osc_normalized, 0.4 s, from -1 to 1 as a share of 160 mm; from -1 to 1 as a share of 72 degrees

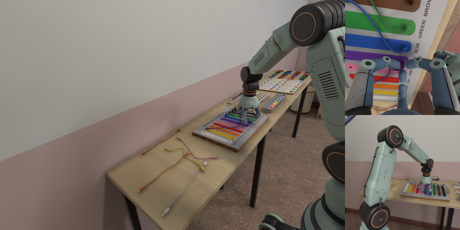R 365 -234 41, 0 1 -100, -92 40 0, 15, tips 0 -15 133, 13 8 133, -14 8 133. Base. Camera 53 584 495, 66 -62 -42, -72 -69 -9

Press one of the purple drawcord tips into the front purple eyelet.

[0.003, 0.003, 0.000, 0.000, 0.000, 0.000, 0.99, 0.000, 0.039, 0.000, -0.035, -0.024, 0.002, 0.027, -0.014, 0.001, 0.000, 0.000, 0.000]
